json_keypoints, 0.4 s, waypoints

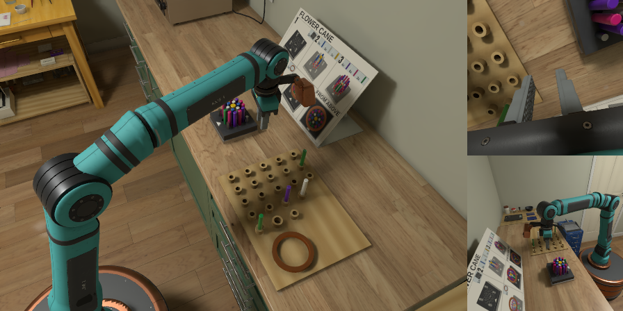R 709 339 129, 0 0 -100, 0 100 0, 28. Camera 444 -363 861, 15 62 -77, 97 -24 0
{"arm": {"points": [709.1, 338.3, 249.4, 708.7, 315.0, 129.3, 708.6, 362.7, 129.6]}}

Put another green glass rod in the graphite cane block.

{"arm": {"points": [790.4, 244.9, 244.0, 790.5, 220.9, 124.0, 790.4, 268.6, 123.9]}}
